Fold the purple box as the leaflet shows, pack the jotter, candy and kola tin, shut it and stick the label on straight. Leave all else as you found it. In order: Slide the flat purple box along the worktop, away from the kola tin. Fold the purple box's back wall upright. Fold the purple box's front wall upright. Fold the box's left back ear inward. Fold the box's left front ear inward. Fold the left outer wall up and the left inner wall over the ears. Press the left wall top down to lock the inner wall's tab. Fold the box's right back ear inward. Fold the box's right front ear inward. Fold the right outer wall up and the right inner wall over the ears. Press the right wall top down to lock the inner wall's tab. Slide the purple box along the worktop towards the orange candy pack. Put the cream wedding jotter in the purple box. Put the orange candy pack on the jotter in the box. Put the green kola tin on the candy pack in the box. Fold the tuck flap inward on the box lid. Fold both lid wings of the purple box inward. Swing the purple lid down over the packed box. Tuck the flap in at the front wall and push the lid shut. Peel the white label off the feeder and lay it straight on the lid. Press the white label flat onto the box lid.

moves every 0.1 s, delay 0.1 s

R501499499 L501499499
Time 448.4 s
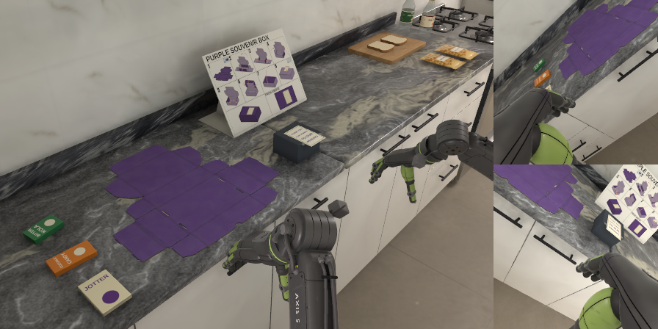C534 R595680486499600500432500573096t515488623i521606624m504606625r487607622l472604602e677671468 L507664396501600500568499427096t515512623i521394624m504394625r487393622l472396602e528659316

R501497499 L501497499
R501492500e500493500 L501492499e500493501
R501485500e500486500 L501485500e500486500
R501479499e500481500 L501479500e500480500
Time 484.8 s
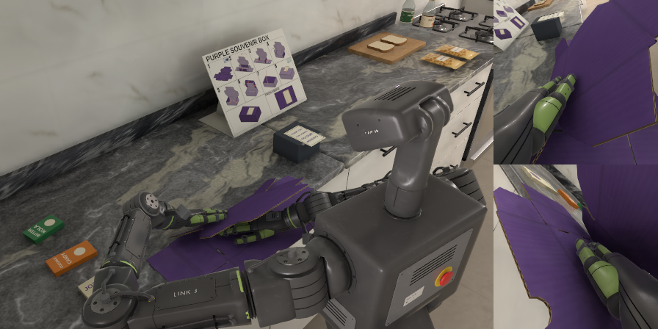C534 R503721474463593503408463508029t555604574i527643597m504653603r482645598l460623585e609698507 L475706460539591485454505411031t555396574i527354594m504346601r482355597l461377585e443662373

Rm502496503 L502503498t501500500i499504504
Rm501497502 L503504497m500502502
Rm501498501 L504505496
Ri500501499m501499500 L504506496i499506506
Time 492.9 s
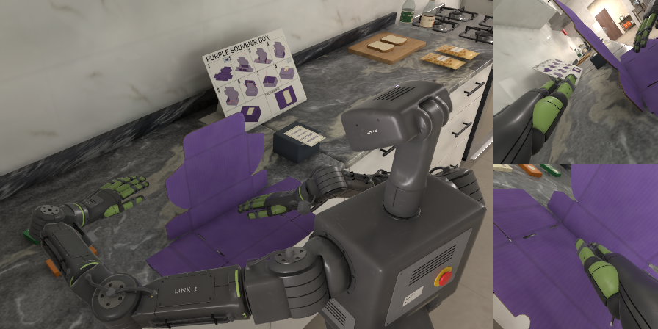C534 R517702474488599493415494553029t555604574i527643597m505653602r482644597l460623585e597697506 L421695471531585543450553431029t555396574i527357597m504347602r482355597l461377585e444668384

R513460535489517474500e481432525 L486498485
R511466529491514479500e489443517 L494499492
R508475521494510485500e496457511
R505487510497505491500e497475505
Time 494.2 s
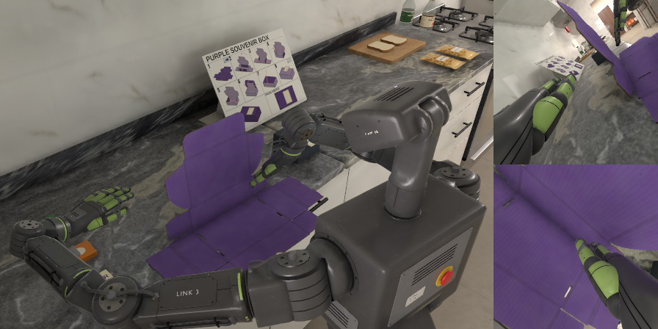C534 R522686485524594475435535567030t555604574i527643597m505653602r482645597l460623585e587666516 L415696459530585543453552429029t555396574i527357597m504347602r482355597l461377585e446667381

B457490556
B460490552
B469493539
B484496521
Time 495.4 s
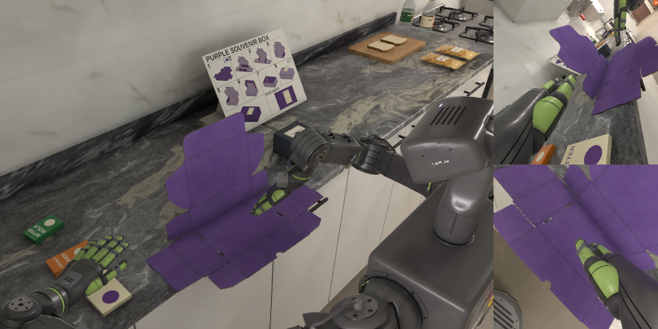C534 R525685461528594480423534555030t555604574i527643597m505653602r482645597l460623585e582666503 L424694415521585548466553422029t555396574i527357597m504347602r482355597l461377585e469667343

hold
hold
Rt506497502i500497503m500499501
Rt521476515i498490511m500491508r501497504l500499501
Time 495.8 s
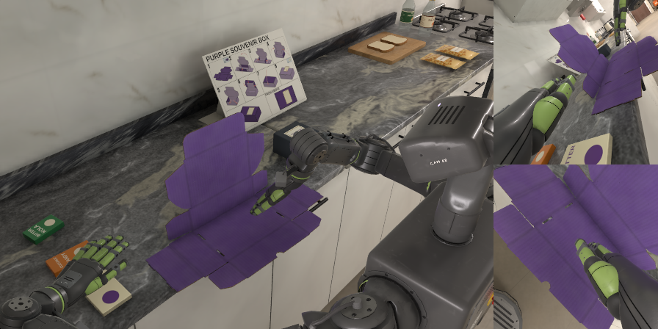C534 R525686461528594480424534555030t555604574i527643597m505653602r482645597l460623585e582666503 L424695416521585548466553422029t555396574i527357597m504347602r482355597l461377585e469667343

Rt519447533i496476520m500475517r502487512l503496505
Rt493420545i495468523m499468519r504477518l506492510
Rt448410535m499465513r504471518l510485514
Rt447435518i498485508m500477507r503482510l509485513
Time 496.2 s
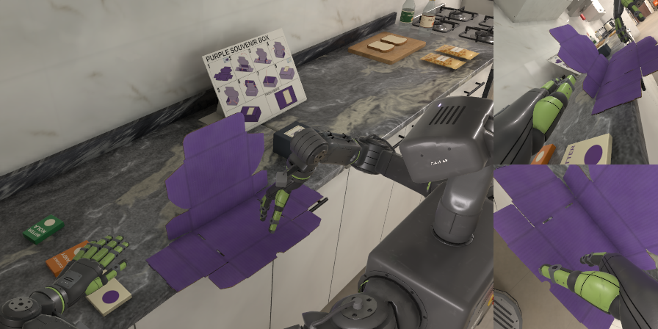C534 R525686461528594480424534555065t569540615i522616620m504625621r485627613l464617592e582666503 L424695416521585548466553422029t555396574i527357597m504347602r482355597l461377585e469667343

Rt460468503m500487502r502485506l505490507
Rt484485497
Rt492493498l501500500
hold
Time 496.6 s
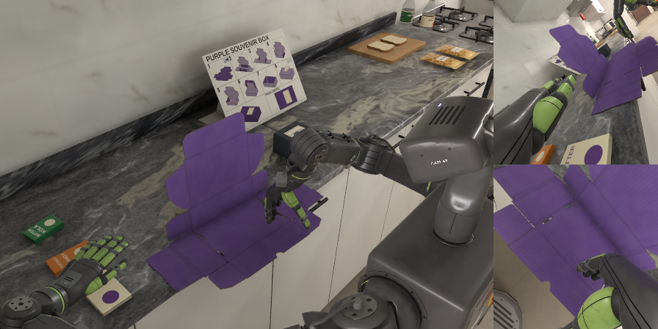C534 R525685461528594480424534555096t518491624i521606624m504606625r488608621l471602604e582666503 L424695416521585548466553422029t555396574i527357597m504347602r482355597l461377585e469667343

hold
R498502504499502499500e501498501 L514502500
R493506510498504498500t499500500e503494503 L532507500
R490508514497505497500e502490503 L544511499
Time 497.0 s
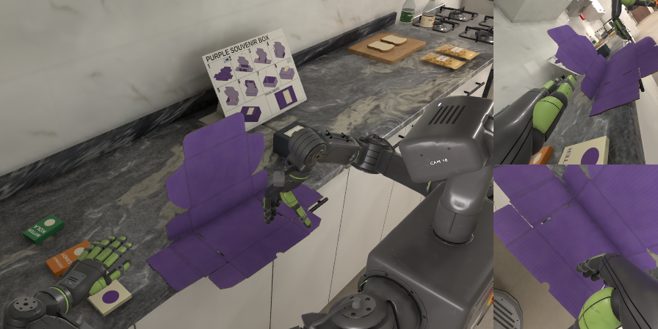C534 R524686462529593479425536556096t516488623i521606624m504606625r488607621l473602604e582665503 L427696416521585548466552422029t555396574i527357597m504347602r482355597l461377585e470667341

R489509516496507496500e502490503 L552513499501501500500
R487510518496508496500e501490502 L556514500
R486511519496508496500e499488501 L558514500501501499500
R486511519496507496500e498490500 L558515500501501499500
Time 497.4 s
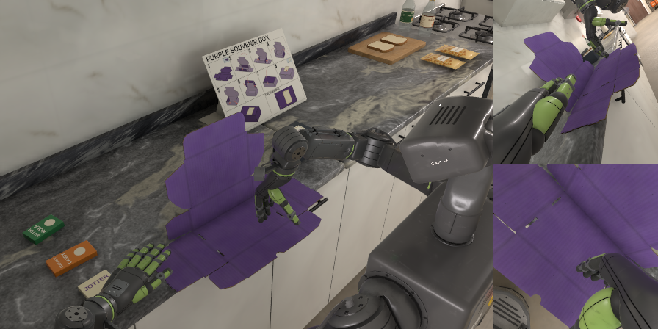C534 R518691469532590470433543561096t515488623i521606624m504606625r488607621l473602604e583661504 L449702416521585548465553422029t555396574i527357597m504347602r482355597l461377585e476668322

R488510517497506497500e496489499 L558516500
R490510513498505498500e497492499 L558515499501501500500
R495510508499504499500e498498499 L558515499
R499510503e498501499 L558514500501501499500
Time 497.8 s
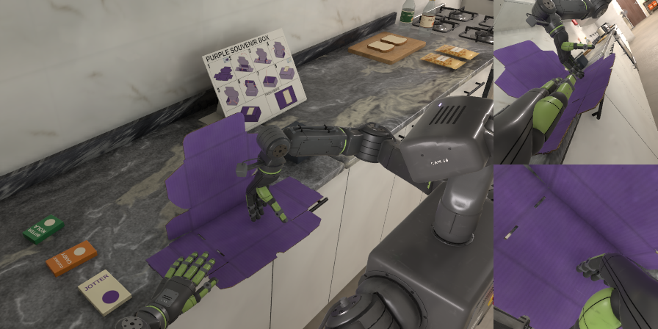C534 R513696475534587464441550564096t515488623i521606624m504606625r488607621l473602604e582657504 L474709416522584549465554423029t555396574i527357597m504347602r482355597l461377585e482663311

R501510500 L558515500501502499500
R502509500500500500500 L557516500
R502505500 L553519502502501499500
Rm500502501 L547524504504500499500
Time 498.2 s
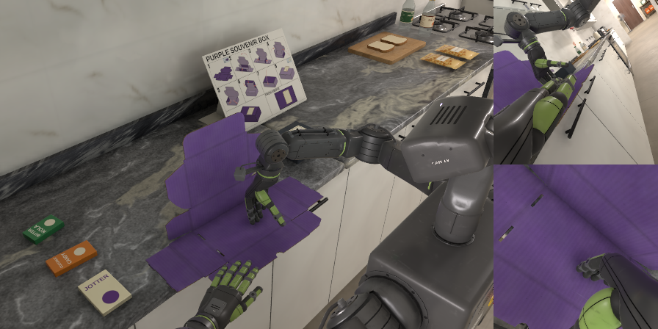C534 R513699476533587464441549565096t515488623i521606624m504604624r488607621l473602604e582658504 L498716416523584549464555424029t555396574i527357597m504347602r482355597l461377585e485661307

R502504499m500503501 L538533509506499498500
L528539513507499497500e510551507
Rm500504501 L518538518507498497500e517559509
Rm500506501 L510530523506497497500e518554512
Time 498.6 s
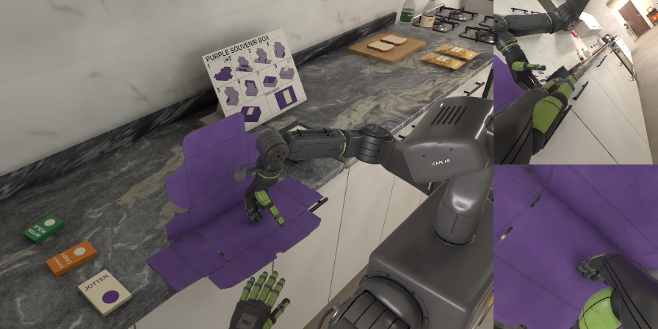C534 R512699476532588464441548565096t515488623i521606624m504603625r488607621l473602604e582658504 L512730420526578557467562429029t555396574i527357597m504347602r482355597l461377585e487674309

L502517529e511541518
Rm500507500 L497506533501498500500e503530522
L494499535500498500500e498521525
Rm501508499 L494498531500498500500e495515524
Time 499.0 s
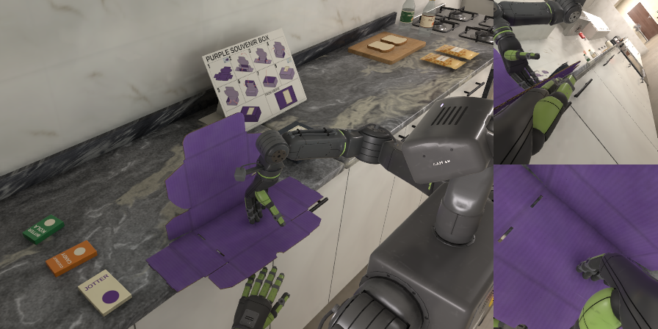C534 R512699476532588465441548565096t515488623i521606624m504603626r488607621l473602604e582658504 L513737433525575561471566431029t555396574i527357597m504347602r482355597l461377585e492693316

L497498519e496507515
Rm501509499 Le498502505
Rm500510499
hold
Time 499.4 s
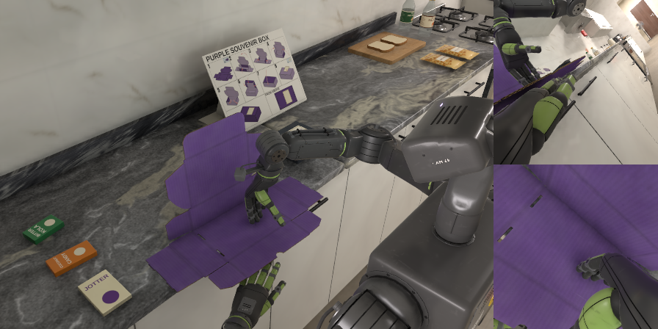C534 R512699476532588464441548565096t515488623i521606624m504603626r488607621l473602604e582658504 L511737440525575561472566430029t555396574i527357597m504347602r482355597l461377585e490697323

Rm500511498
hold
Rm501511498 L500500500
Rm501511498
Rm501512498
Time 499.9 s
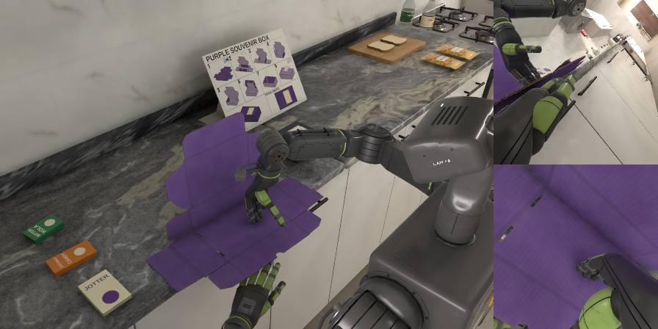C534 R513699476532588464441548565096t515488623i521606624m504604625r488607621l472602603e582658504 L511737439524575562472566430029t555396574i527357597m504347602r482355597l461377585e491697322

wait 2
Rm500513498 L500494501
L501489500500500499500
L504485499498500495500
L506484497495500490500
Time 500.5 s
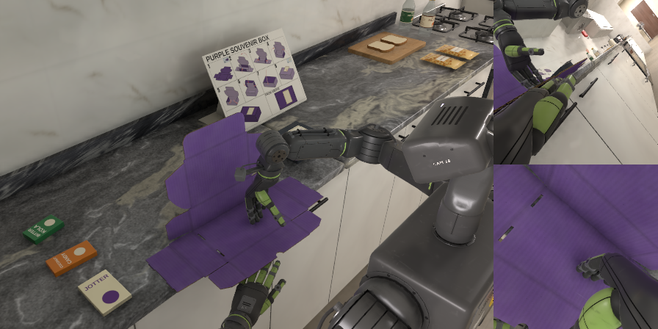C534 R513699475533588464441548565096t515488623i521606624m504605625r488607621l472602603e582658504 L512734439526575561473566430029t555396574i527357597m504347602r482355597l461377585e490696322

Rm501514498 L508482496493500487500r500501501
L509481496492500486500
L507479497492500486500m501502502
L505478499493499487500m501502502r500499499
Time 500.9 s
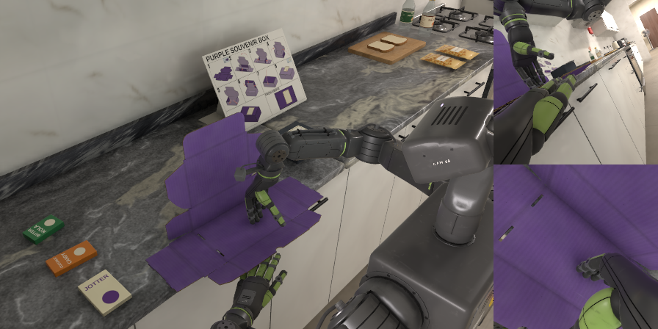C534 R513698475533588464441548565096t515488623i521606624m504605626r488607621l472602603e582658504 L515727437540575553486562423028t555396574i527357597m503348605r482358600l461377585e485689322

Rm500514497 L505477500493499489500m501497496e487478504
Rm500514497 L505477500493500489500m501495493r501497497e487478505
Rm500514497 L503477502493500490500r502496496
L501479503493499491500m502494492r502495495
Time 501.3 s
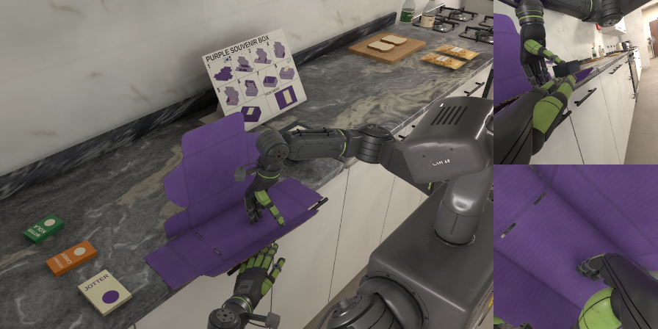C534 R512698475532588465441548565096t515488623i521606624m505607625r488607621l472602603e582658504 L517719436553572545497554416027t555396574i527357597m503351606r482358600l461377585e480680323

L499481504494499493500m502495494r501495495
L499483503495499494500r500495494
Rm499508499 L500489503497500496500m501495495r500495494
L500494502500500499500
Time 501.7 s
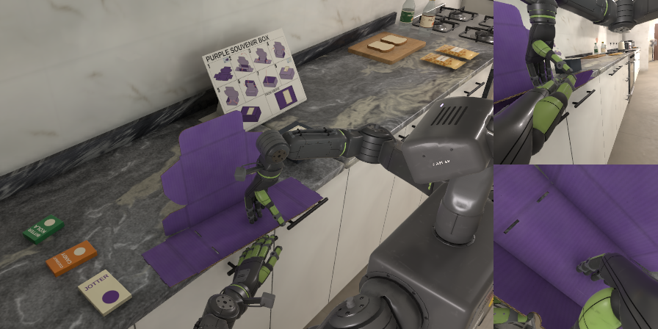C534 R512698475532588465441547565096t515488623i521606624m505611624r488607621l472602603e582658504 L518712437561570538504545411028t555396574i527357597m505349604r483357599l461377585e476673326

Rm499506499 Lm500496496r500495494
Rm498505500 Lm500496495
Rt500506501 Lm500495494
Rt498511502 Lr501495494
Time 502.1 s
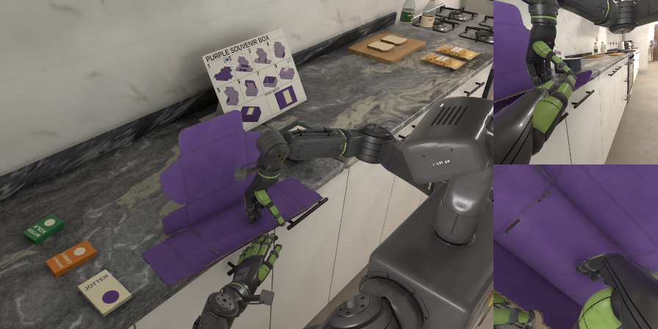C534 R512698476532588465441547565096t515488623i521606624m505611624r488607621l472603603e582658504 L518711437561570537504545411029t555396574i527357597m505347602r482356598l461377585e476673326

Rt498525503 Lm500496495r501495494
Rt497528502
Rt498531499 Lr500497496
Rt495533497
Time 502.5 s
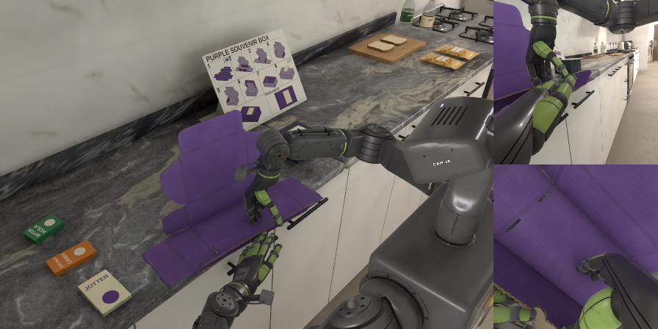C534 R512698475532588465440548565092t513502626i521606624m504613624r488607621l472603603e582658504 L518711437561570538504545411030t555396574i527357597m505344599r483354597l461377585e476673326

Rt497533497 L499500502r500498496
Rt499532495 Lm500503504r500500499
Rt504530492 Lr500503503
Rt508529490
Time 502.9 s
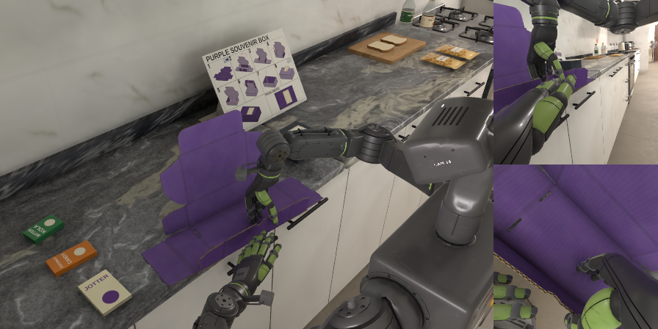C534 R512698475532588465440548565067t509528624i521606624m504614624r488607621l472603603e582657504 L517711437561570538504546411030t555396574i527357597m505344599r483352593l461377585e476673326

Rt509527488 Lm499501502r500502503
hold
hold
Lm500500499
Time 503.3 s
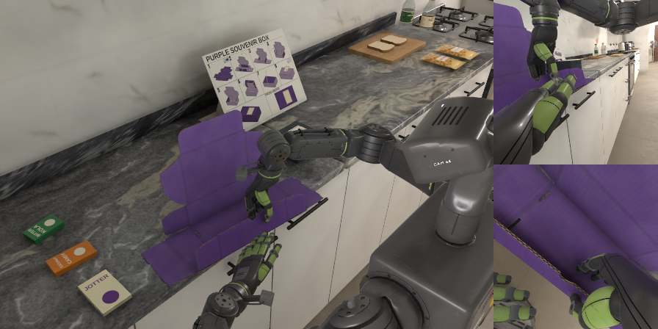C534 R513698475532588465440547565043t515551616i521606624m505613624r488607621l472603603e583658504 L517711437561570539504546411030t555396574i527357597m504346602r483355597l461377585e476673326

Lm500499498
Lm500500499
Lm500501501
hold
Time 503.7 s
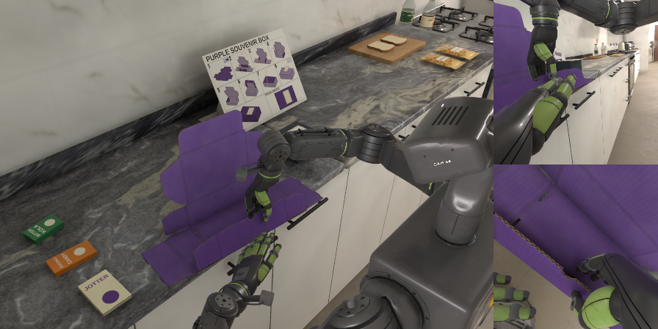C534 R513698475531588465440547565041t516553615i521606624m505612624r488607621l472603603e583658504 L517711437561570539504546411030t555396574i527357597m504346601r483355597l461377585e476673326

hold
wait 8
R503503500t499476509i500485501m499483501r500489500l500491504 L495494487499500502500
R504499499t499476510i500483502m499482501r500488500l500490505 L488488473499501503500
R504495498r500488500l500489505 L481485469498502506500
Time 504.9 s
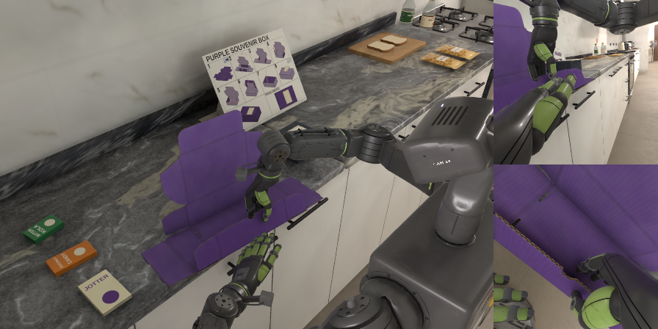C534 R513698475532588465440547565041t516550617i521602625m505611624r488604622l472601604e583658504 L516710435560570538503545411029t555396574i527357597m504347602r483355597l461377585e476672324

R503490497t499492502i500489500m500488500r500488500l500488502 L477485471497503508500
R503494497502500502500t500496500i500490499m500488500r500488500l500488501 L473485475496503510500
R503499499505500505500t500497500i500490500m500488500r499488500l500489500 L470486478495503511500
R503502500507500506500t500496500i500495500m500488500r499488500l500497500 L468486479495504512500
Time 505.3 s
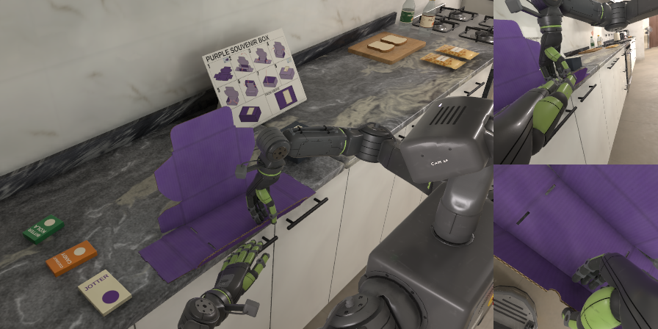C534 R513696474532588465441548565042t515529624i521583625m504588625r488587622l473583610e583657504 L506705423553578533495542409029t555396574i527357597m504347602r483355597l461377585e481662312

R502502499507501506500t500496500i500495500m500490500r500495500l500497500 L468486479495504512500
R502502498507501505500i500496500m500495500r500495500 L468486480495504512500
R502502499506500505500t500494500m500497500 L468487483495503512500
R502502499506500506500i500498500 L467488489495503512500
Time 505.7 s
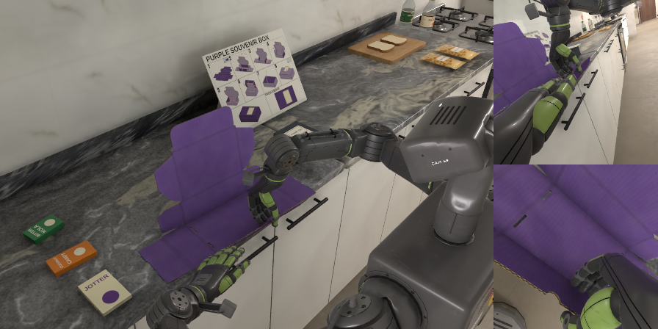C534 R513698474525593474438536570036t515524624i521576625m504576625r487577622l472578609e584657505 L491699413540588525484534407029t555396574i527357597m504347602r483355597l461377585e484656308

R502502499507500506500 L466488496495502512500
R502502499507500506500 L465488504495502512500
R502502499507500506500 L465488510495502512500e485504521
R502502499507500506500 L465489514495501511500e483504527
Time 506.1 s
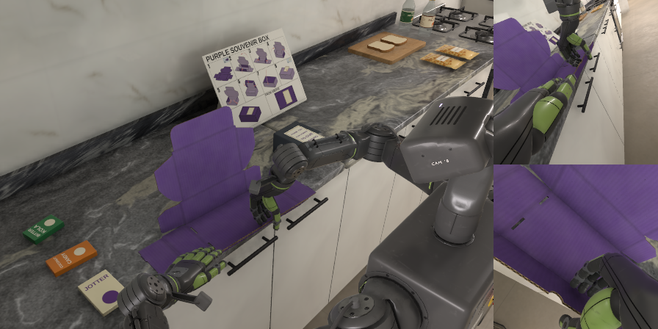C534 R513699474516597483436523573040t515520624i521574625m504575625r487575622l472577609e586657506 L475695411524595517475523406029t555396574i527357597m504347602r483355597l461377585e481656311

R502502499506501506500 L464489515495501511500e484502527
R502502499506501506500 L464489515495501512500
R503502498507500506500 L467489514496501512500
R503502498507500506500 L481493509497501507500
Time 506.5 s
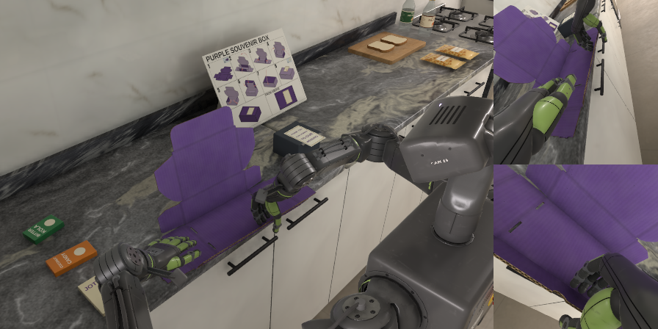C534 R513700474508599493435510575040t515520624i521574625m504575625r487575622l472577609e587658506 L458691417509599510470512405029t555396574i527357597m504347602r483355597l461377585e474657323

R502503498507500506500 L494497503499500503500
R502503499507500506500
R502502498506500505500
R502501499505501504500e498499499
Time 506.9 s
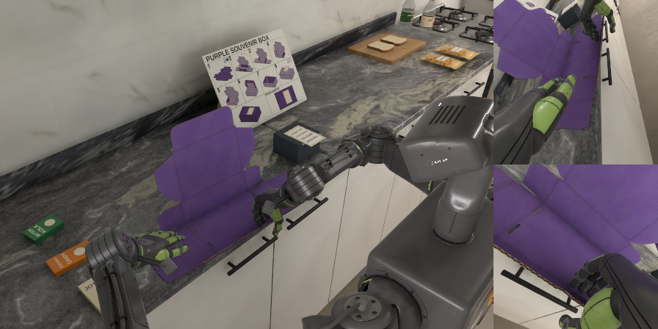C534 R513702474499600503434497575040t515520624i521574625m504575625r487575622l472577609e587659506 L453690419502600508469508405029t555396574i527357597m504347602r483355597l461377585e472657327

R502501500503501503500
R501500500502500502500
hold
hold
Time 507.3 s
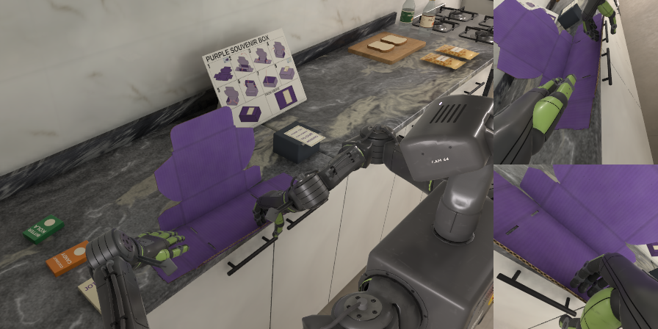C534 R513702474494599509435490576040t515520624i521574625m504575625r487575622l472577609e586659506 L453690419502600508469508405029t555396574i527357597m504347602r483355597l461377585e472657327

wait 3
R502498500 L502498500
hold
hold
R502499500
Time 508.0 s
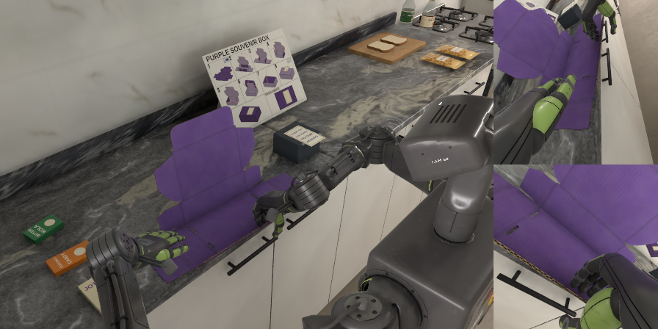C534 R513702474494599509435489575040t515520624i521574625m504575625r487575622l472577609e586659506 L453690419502600508469508405029t555396574i527357597m504347602r483355597l461377585e472657327

hold
Rt500505500i500495500m500495500r500495500l500495500
R499499504499499499500
R497499507498499499500i500495500m500495500r500495500l500495500
R496499509498499499500t500504500i500495500m500495500r500495500l500495500
R496499509498498499500t500504500i500495500m500495500r500495500l500495500
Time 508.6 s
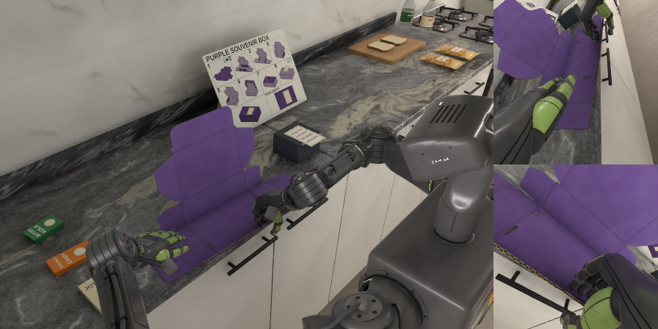C534 R512702475495600508434491575031t515524624i521570625m504570625r487570622l472572609e587659506 L453690419502600508469508405029t555396574i527357597m504347602r483355597l461377585e472657327

R495498509498498499500t500504500i500495500m500495500r500495500l500495500
R495498508498499499500t500499500i500495500m500495500r500495500l500495500
R498499505i500495500m500495500r500495500l500495500
Rt500498500i500495500m500495500r500495500l500494500
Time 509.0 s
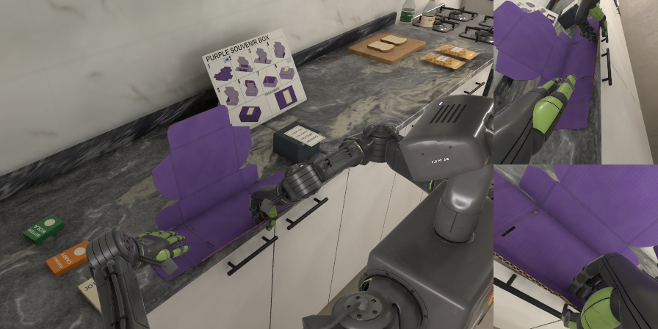C534 R510702479497600505433495574021t515527624i521563625m504564625r487564622l472566609e588659507 L453690419502600508469508405029t555396574i527357597m504347602r483355597l461377585e472657327

Ri500494500m500495500r500495500l500494500
Ri500494500m500495500r500495500l500494500
Ri500494500m500495500r500494500l501494500
Ri500499500m500494500r500494500l501494500
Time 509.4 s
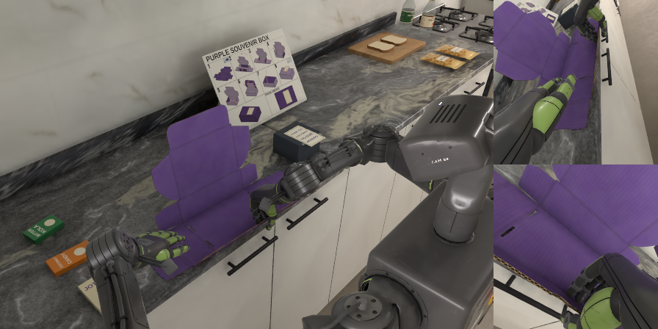C534 R510702479497600504433495574017t515525624i521557626m504558626r487558622l472559609e588659507 L453690419502600508469508405029t555396574i527357597m504347602r483355597l461377585e473657327

Rt500503499i500498499m500499499r500493500l500495500
R502499500499499499500t501514497i500493497m500498498l500496500
R502499503497497497500t502525493i499487495m500495497
R503499506495494495500t503529490i499483493m501492496r501494497
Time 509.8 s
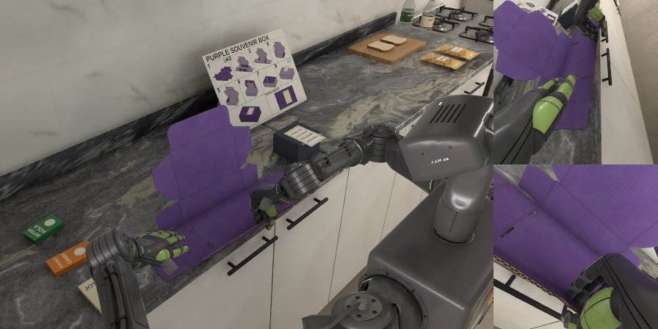C534 R510702479497600504432495573012t515527624i521555625m504555625r487551622l472552610e589658507 L453690419502600508469508405029t555396574i527357597m504347602r483355597l461377585e473657327

R505499507494492494500t502520492i499484492m501492496r502493496
R505499508494491494500t501519493i498482493m501492497r502493497l500498500
R504499508493491494500t500520492r501496498
R503499507493492494500m500496499r500498499
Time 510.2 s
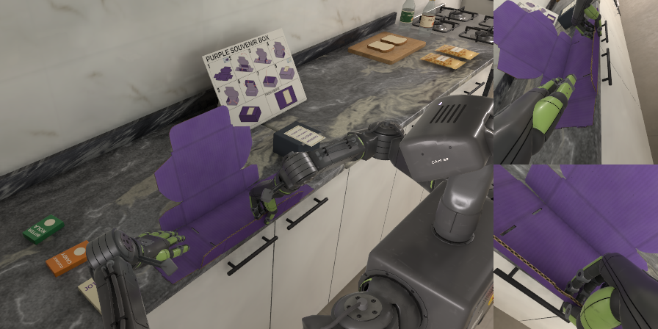C534 R511702482506600497425506566000t518536622i525550624m505550623r488547620l472551610e592658509 L453690419502600508469508405029t555396574i527357597m504347602r483355597l461377585e472657327

R503501505496495495500t500523491i497482492m500494498
R503502503
R503504501499499499500
R503506501
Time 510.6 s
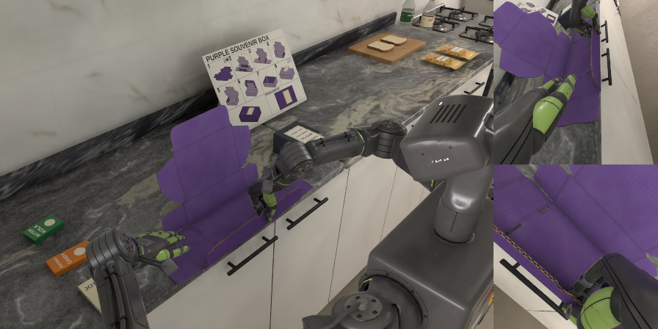C534 R512701483512599492420515559000t517536623i521550625m505548624r488546620l472549610e594657510 L453690419502600508469508405029t555396574i527357597m504347602r483355597l461377585e472657327

L502499501
hold
hold
hold
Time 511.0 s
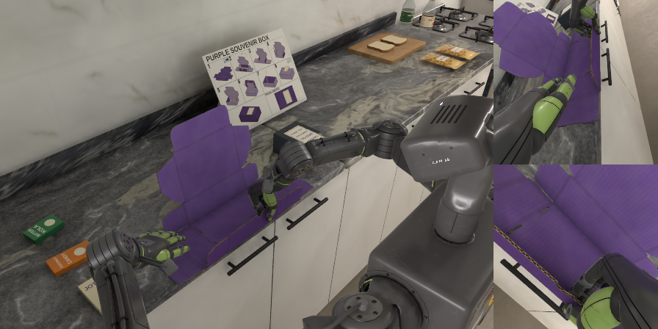C534 R512701484512599491420515558000t517536623i520550625m505548624r488545619l472549610e594657510 L453690419502600508469508405029t555396574i527357597m504347602r483355597l461377585e472657327

Rt500524490i499482491m500496498r500500501 L488508517500496501500
L474517534500492502500
L469521543501492502500
R503506501 L469519543501495503500
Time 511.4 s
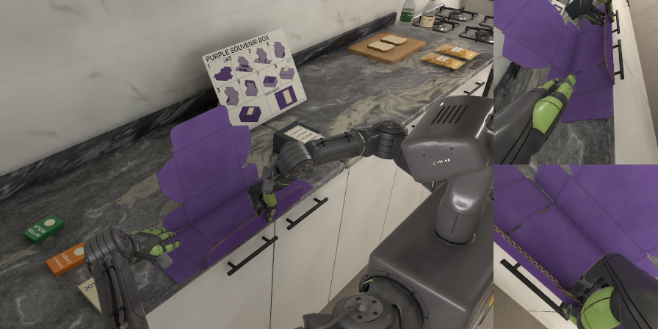C534 R512701484512599491420515558000t516536623i520550625m504548624r488546620l472549610e594658510 L446695428501600508476508403029t555396574i527357597m504347602r483355597l461377585e470659334

Rt500524490r500498499 L470517544502498503500
L472515544502500503500
L482513542
L493512538501501502500
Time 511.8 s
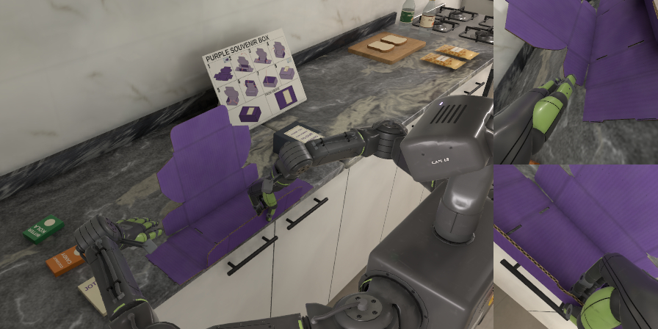C534 R511701484512599491420515558000t516536623i520549625m504548623r488545620l472549610e594658510 L433703446498599510478509403029t555396574i527357597m504347602r483355597l461377585e467663354

L506510531501503502500e502501528
Re499498500 L515508523501505502500
L518505507499509502500
Rt499524490i499482491m500497499 L518502493497513501500
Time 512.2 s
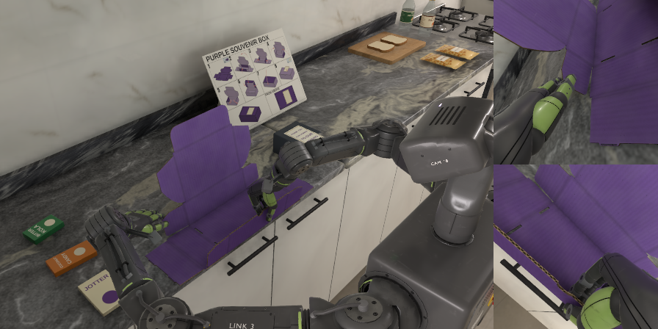C534 R511701484512599491420515558000t516536623i520549625m504548623r488545620l472549610e594657510 L436707458497599511472509404029t555396574i527357597m504347602r483355597l461377585e468664367

L516496484494510501500
L517491482491505502500
L520487484490502503500
L523487487489500503500
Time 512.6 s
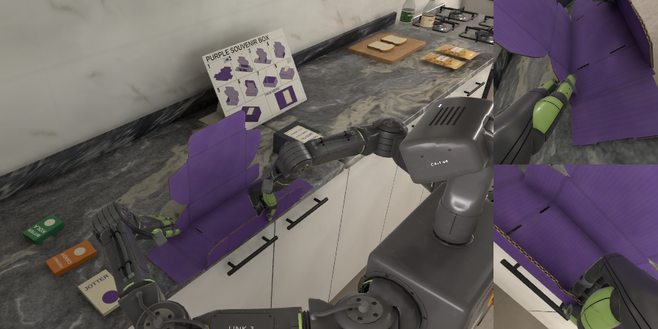C534 R512702483512599491420515558000t516536623i521549625m504548624r488545620l472549610e594656510 L442706451495600501461499408029t555396574i526356597m504347602r483355597l461377585e467663365

L526490491490498502500
L530493496491497500500
L530496499493495500500i503499499e499492499
L530498503495494500500i504500499e500493497
